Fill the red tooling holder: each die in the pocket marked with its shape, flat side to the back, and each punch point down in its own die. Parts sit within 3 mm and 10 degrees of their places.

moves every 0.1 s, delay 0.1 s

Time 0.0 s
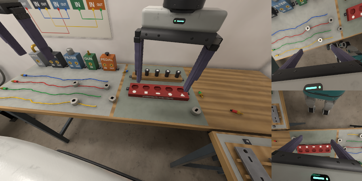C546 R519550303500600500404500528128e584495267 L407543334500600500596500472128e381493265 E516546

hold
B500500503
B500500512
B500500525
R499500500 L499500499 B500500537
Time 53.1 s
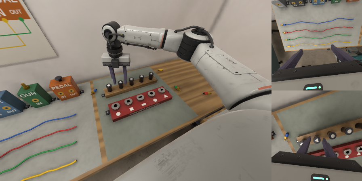C546 R477598355500600500600500498052e548533331 L361543239500600500588500547128e390493172 E472546

R500500500500500500500
hold
hold
R500500500500500500467
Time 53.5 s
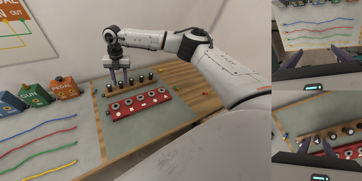C546 R477598355500600500600500498052e548533331 L361544239500600500588500547128e390494172 E472546

hold
hold
hold
hold
hold
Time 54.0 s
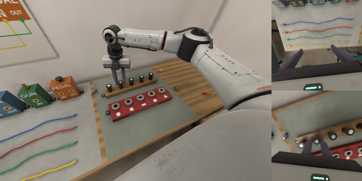C546 R477598355500600500600500498032e548533331 L361544239500600500588500547128e390494172 E472546

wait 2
R500489500
R502477499500499500500
R511468496500495501500
R523467493500490500500
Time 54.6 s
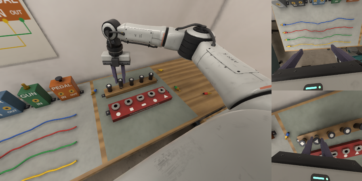C546 R480588354500600500600500503032e550529331 L361544239500600500588500547128e390493172 E472546

R535476491500488500500
R544489489500488500500
R549497491499487500500
R550499493499487499500
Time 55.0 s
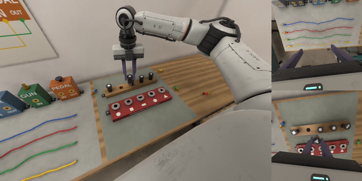C546 R497584350499600501598500520032e569528329 L361544239500600500588500547128e390494172 E472546

R550500494499487499500
R549500496499487499500
R550500496499488499500
R550500496500488500500
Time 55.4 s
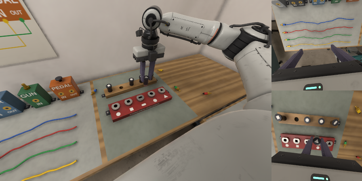C546 R519584348500600500592500539032e589530323 L361544239500600500588500547128e390494172 E472546

R546501496500488500500
R541503497499489499500
R528509498499492499500
R514514498500495500500
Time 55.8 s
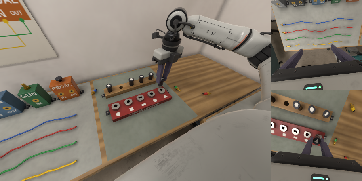C546 R536586347500600500585500553032e603533315 L361544239500600500588500547128e390494172 E472546

R506510499500497499500
hold
R499499500500500500500
hold
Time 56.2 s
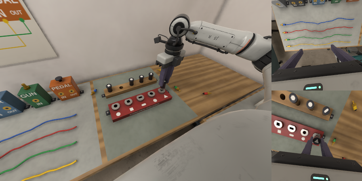C546 R538589347500600500583500556032e604534314 L361544239500600500588500547128e390494172 E472546

hold
R500500500
R499501500
R499501500
R500501500
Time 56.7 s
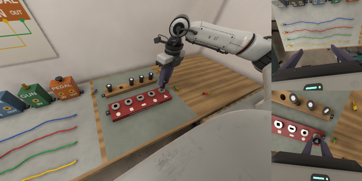C546 R538590347500600500583500556032e604534314 L361544239500600500588500547128e390494172 E472546

R500503500
R500504500
hold
hold
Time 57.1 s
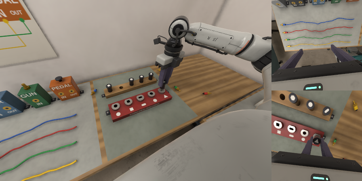C546 R538590347500600500583500556032e604534314 L361544239500600500588500547128e390494172 E472546

R500500499
R500498499
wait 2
R500501500
R500503500
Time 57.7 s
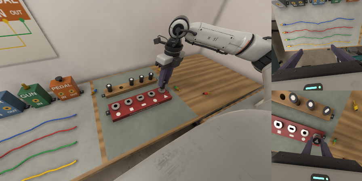C546 R538590347500600500583500556032e604534314 L361544239500600500588500547128e390494172 E472546

hold
hold
R500500500
R500498500
hold
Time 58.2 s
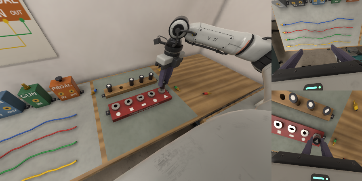C546 R538590347500600500583500556032e604534314 L361544239500600500588500547128e390494172 E472546

hold
R501501500
R501503500
hold
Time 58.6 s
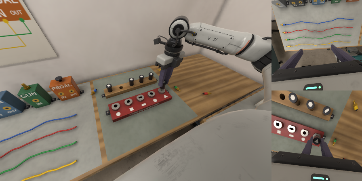C546 R538591347500600500583500556032e604534314 L361544239500600500588500547128e390494172 E472546

hold
hold
R500504500
R500509500
R500510500
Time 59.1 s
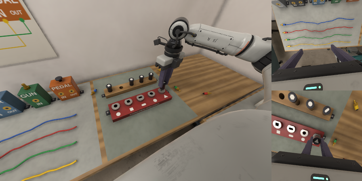C546 R538592347500600500583500556032e605535314 L361544239500600500588500547128e390494172 E472546

R500507500
R500504500
hold
hold
